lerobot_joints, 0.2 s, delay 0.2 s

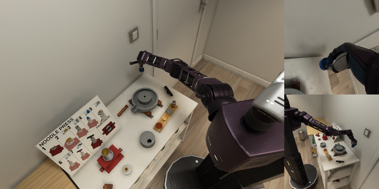R joints 10 64 8 44 28 -61 59, 297 -738 213, 0 0 -100, -5 -100 0, 11, tips 13 26 104, 20 49 105, 6 49 105, -9 35 48, -18 35 43. Torso joints 831. Base. Camera 371 169 1097, -4 -59 -80, -99 15 -7
{"j1.pos": 10.0, "j2.pos": 63.9, "j3.pos": 7.5, "j4.pos": 43.9, "j5.pos": 27.8, "j6.pos": -61.3, "j7.pos": 59.2, "grip.pos": 14, "thumb_x.pos": 12.8, "thumb_y.pos": 25.6, "thumb_z.pos": 104.1, "index_x.pos": 19.7, "index_y.pos": 49.4, "index_z.pos": 105.3, "middle_x.pos": 5.6, "middle_y.pos": 49.0, "middle_z.pos": 105.3, "ring_x.pos": -8.5, "ring_y.pos": 35.3, "ring_z.pos": 47.5, "little_x.pos": -18.2, "little_y.pos": 34.6, "little_z.pos": 42.7, "t1.pos": 830.8, "forward.pos": 0.0, "left.pos": 0.0, "turn_left.pos": 0.0}

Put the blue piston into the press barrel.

{"j1.pos": 10.5, "j2.pos": 63.7, "j3.pos": 7.3, "j4.pos": 43.3, "j5.pos": 27.5, "j6.pos": -60.9, "j7.pos": 59.0, "grip.pos": 0, "thumb_x.pos": 13.7, "thumb_y.pos": 39.1, "thumb_z.pos": 99.7, "index_x.pos": 18.3, "index_y.pos": 42.1, "index_z.pos": 102.6, "middle_x.pos": 5.2, "middle_y.pos": 42.0, "middle_z.pos": 102.3, "ring_x.pos": -8.8, "ring_y.pos": 34.6, "ring_z.pos": 48.1, "little_x.pos": -17.9, "little_y.pos": 34.6, "little_z.pos": 42.6, "t1.pos": 875.7, "forward.pos": 0.0, "left.pos": 0.0, "turn_left.pos": 0.0}
